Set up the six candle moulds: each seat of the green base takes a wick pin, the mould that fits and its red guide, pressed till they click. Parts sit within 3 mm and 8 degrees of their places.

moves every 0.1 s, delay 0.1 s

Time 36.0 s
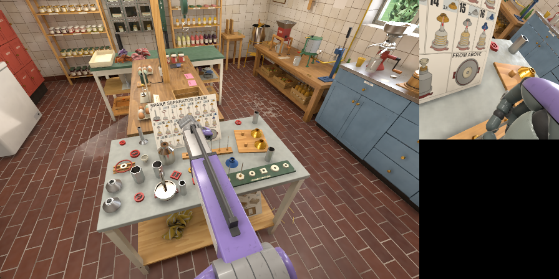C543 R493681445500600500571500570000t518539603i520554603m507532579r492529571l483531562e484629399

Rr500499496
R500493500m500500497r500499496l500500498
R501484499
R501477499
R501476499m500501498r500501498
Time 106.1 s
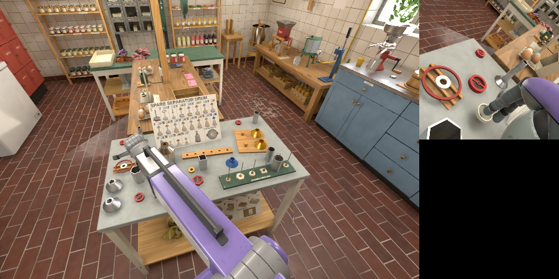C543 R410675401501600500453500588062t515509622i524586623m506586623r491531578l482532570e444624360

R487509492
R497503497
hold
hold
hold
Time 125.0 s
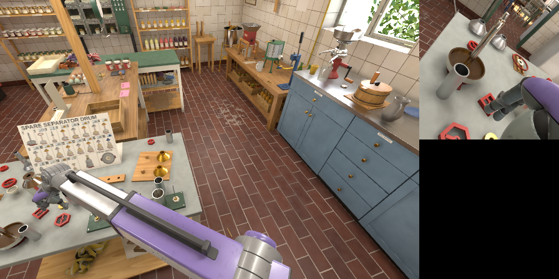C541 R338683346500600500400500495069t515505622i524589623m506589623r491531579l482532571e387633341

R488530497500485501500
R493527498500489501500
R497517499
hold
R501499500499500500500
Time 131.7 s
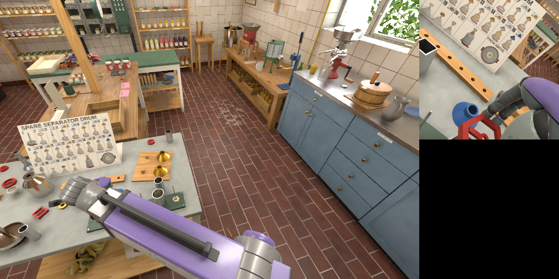C541 R390669350498600498472501596049t515514622i524578623m506578623r492529564l483531556e426620315

R501514500
R501514500
R501516500
R501518500
R501516500
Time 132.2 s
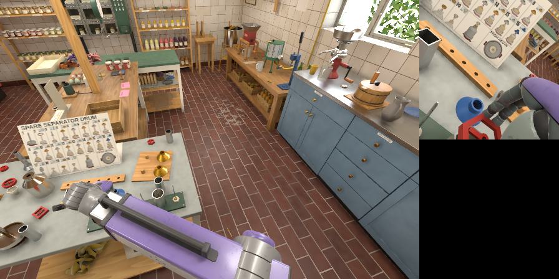C541 R390677350499600498473501596049t515514622i524578623m506578623r492529564l483531556e425627315

R501513500
R501511500
R501510500
R501508500
hold
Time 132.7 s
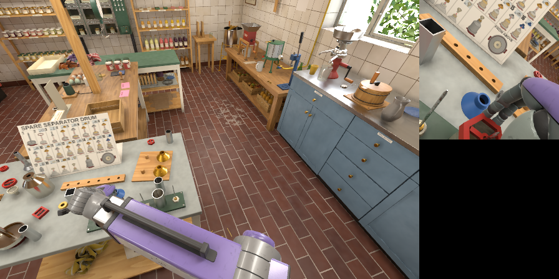C541 R390683351499600499473501596049t515514622i524578623m506578623r492529564l483531556e425631316

R501503500
R501499500
R501499500
hold
hold
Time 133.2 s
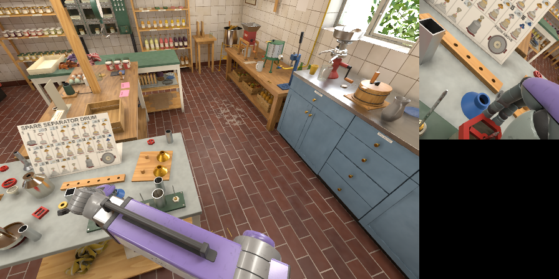C541 R390682350499600499473501596052t515513623i524579623m506579623r492529565l483531557e425630315

Rt501516497i499492499m500491498r500500499
Rt500499500i500499500m500499500r500500501l500500501
Ri500501500m500501500r499500500l499500500
Rt500499500r500500499l500500499
Ri500501500m500501500r500500499l501500500
Rt500499500l501500500
R501500500500500501500t500495500i500505500m500504500r500500501l500500501
Rt501493499i500509500m500509500r500501507l500499505
R501499501t501495500i500507500m500508500r500501506l500499508
Rt500499500m500504500l500500506
Rt500501500r499502507l500501508
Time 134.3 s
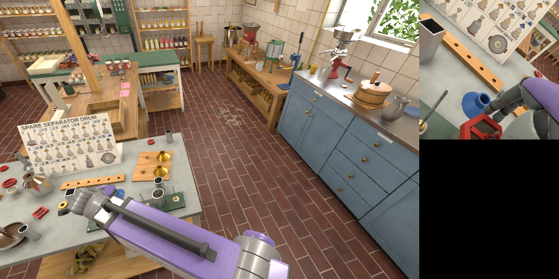C541 R390683350499600498473501596068t515506622i524588623m506588623r492530570l483530562e425630315

R501499500r499501507
R501491500r499500505l500501504
R501476500r500501502l500501502
R504466508t500504500i500498500m500497500r500501501l500501503
R509463523t500505500i500496500m500495500
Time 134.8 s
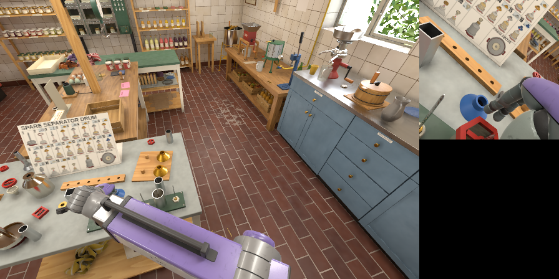C541 R390676351499600499473501596067t515507622i524588623m506588623r491531577l482532568e426624316

R514469538500501500500i500496500
R516480549t500503500i500496500m500495500
R518491554500502500500i500496500m500496500
R519497556t500502500i500496500
R519500555501502499500t500502500
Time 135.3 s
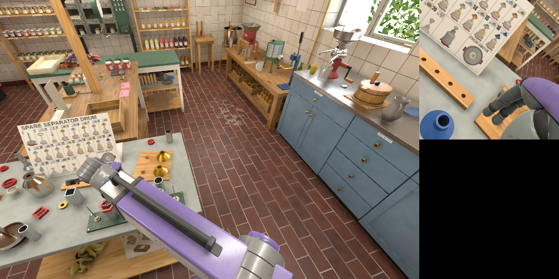C541 R398666373499600498474502597054t515512622i524582623m506581623r491532578l482532570e431617336

R520503555i500499500m500498500
R520504556t501510499i499495500m500493499r500499497l501500499
R520505556501501500500t500501500i500499500m500500499r500499500l500500501
R519506555501502500500m500502500
R519506554i500502500
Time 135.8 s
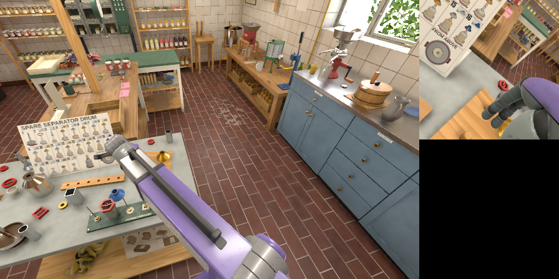C541 R408668401500600498476502597045t516518622i523578623m506578622r491531578l482532570e436618361

R519506554501502500500
R519507555i500501500r500500499
R519507555502501500500
R519507554502501500500
R519507554501502500500
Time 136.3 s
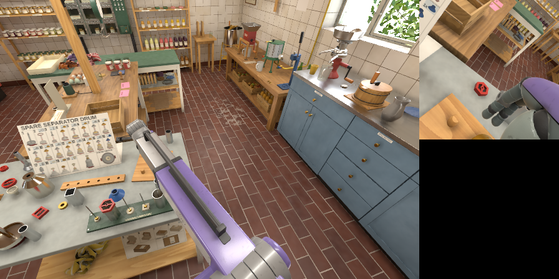C541 R417671429500600499479501598050t515515622i524580623m506580623r491531578l482532570e442621386

R519507555501502500500
R519506555501502500500
R519506554
R519506555501501500500
R518506555501501500500
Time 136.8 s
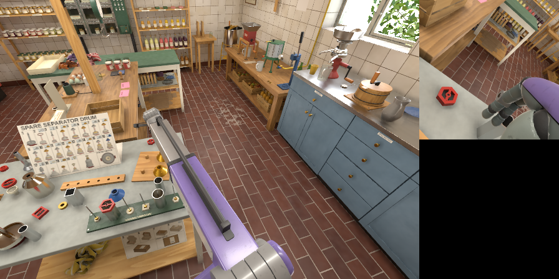C541 R427675458500600499481501598050t515515622i524580623m506580623r491531578l482532570e448624412

R517507549501502500500
R513508538
R508507524
R505503511
hold
